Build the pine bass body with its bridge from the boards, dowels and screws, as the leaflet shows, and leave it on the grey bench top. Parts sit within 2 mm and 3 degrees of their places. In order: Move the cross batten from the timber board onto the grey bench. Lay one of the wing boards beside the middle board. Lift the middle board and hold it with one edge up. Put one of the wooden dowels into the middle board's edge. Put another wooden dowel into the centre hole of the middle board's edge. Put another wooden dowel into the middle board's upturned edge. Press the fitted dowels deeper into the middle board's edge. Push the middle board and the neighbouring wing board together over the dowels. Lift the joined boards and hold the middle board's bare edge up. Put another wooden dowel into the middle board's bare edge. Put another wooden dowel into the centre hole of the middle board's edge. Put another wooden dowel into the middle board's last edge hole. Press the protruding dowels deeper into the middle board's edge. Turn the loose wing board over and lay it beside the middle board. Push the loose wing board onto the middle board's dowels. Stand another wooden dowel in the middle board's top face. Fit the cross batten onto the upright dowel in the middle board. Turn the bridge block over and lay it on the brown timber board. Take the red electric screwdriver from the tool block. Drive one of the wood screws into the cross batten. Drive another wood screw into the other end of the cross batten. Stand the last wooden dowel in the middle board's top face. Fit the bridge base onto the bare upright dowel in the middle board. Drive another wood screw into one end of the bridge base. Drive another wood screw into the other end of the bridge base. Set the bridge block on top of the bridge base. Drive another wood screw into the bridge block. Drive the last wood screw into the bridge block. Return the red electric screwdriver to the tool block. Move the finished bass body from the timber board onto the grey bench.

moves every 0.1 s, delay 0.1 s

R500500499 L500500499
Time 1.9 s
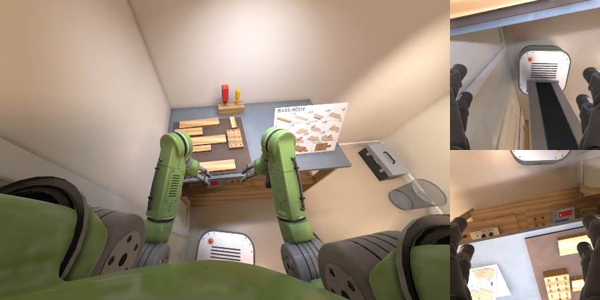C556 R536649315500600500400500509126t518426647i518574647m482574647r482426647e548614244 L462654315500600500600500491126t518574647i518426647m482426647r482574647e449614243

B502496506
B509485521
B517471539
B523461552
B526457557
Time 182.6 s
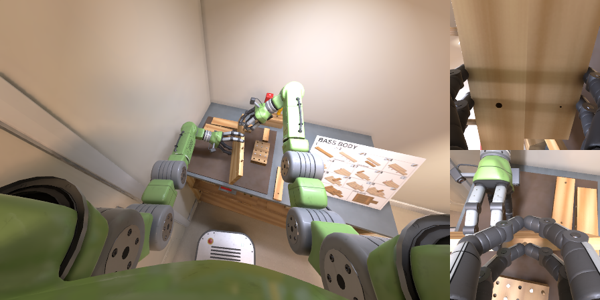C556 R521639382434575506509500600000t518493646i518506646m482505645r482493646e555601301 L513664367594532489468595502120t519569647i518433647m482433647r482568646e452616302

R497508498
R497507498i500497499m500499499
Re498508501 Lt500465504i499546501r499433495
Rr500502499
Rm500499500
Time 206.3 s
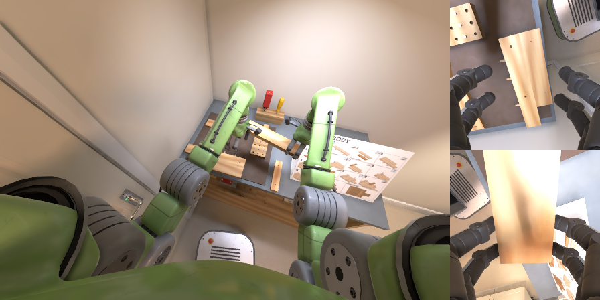C556 R574636343500600500561500579056t518464646i518536646m482536646r482464646e555599276 L512635351502600499446500416075t519546647i518455647m482455646r482545646e471592288

B464509437
B470508446
B476506456
B483504469
B490502483
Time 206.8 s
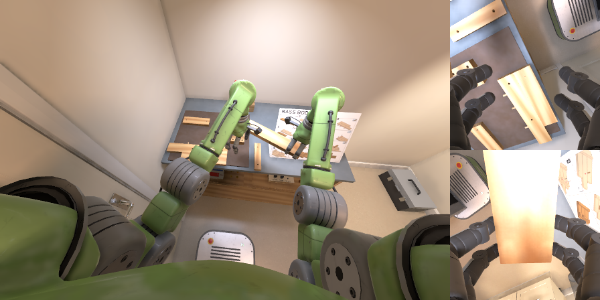C556 R574635344500600500561500579056t518464646i518536646m482536646r482464646e556599276 L512635352502600499446500416075t519546647i518455647m482455646r482545646e472592289

B497501492
B502502488
B505503476
B507505462
B508506450
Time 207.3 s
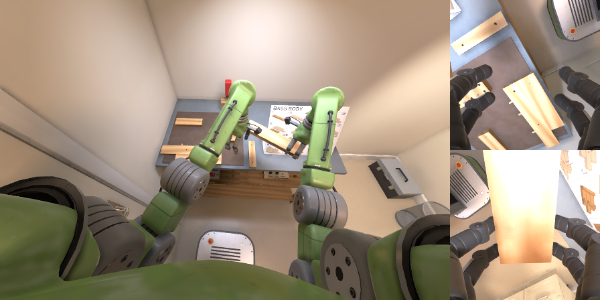C556 R574636343500600500561500579056t518464646i518536646m482536646r482464646e556599273 L512636351502600499446500416075t519546647i518455647m482455646r482545646e472592286

B509507440
B511508432
B512509427
B513509424
B513508425
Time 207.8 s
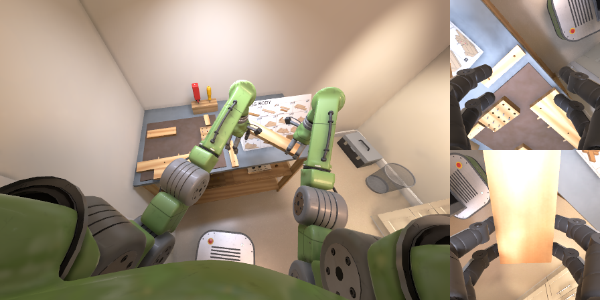C556 R574635343500600500561500579056t518464646i518536646m482536646r482464646e555599274 L512635351502600499446500416075t519546647i518455647m482455646r482545646e471592286

B512508428
B511508433
B509507442
B508505453
B506504464
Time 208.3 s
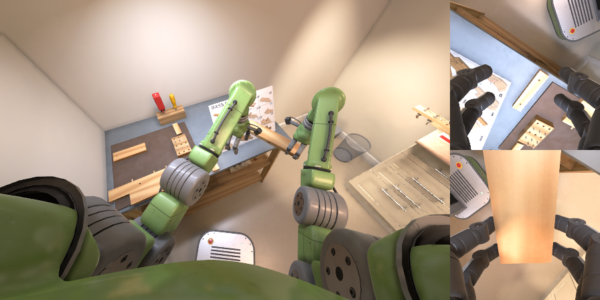C556 R574635343500600500561500579056t518464646i518536646m482536646r482464646e556599272 L512636350502600499446500416075t519546647i518455647m482455646r482545646e471591285

B503503478
B501501491
hold
hold
hold
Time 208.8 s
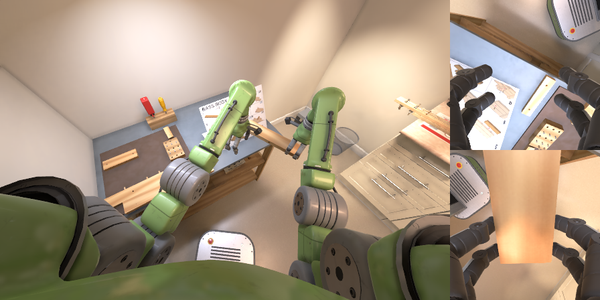C556 R574635343500600500561500579056t518464646i518536646m482536646r482464646e556599272 L512635350502600499446500416075t519546647i518455647m482455646r482545646e473592286

hold
L497499504501501499500
L494498508501502497500
L486496508502503495500e491511502
Re501501502 L477495506504504493500e485516497
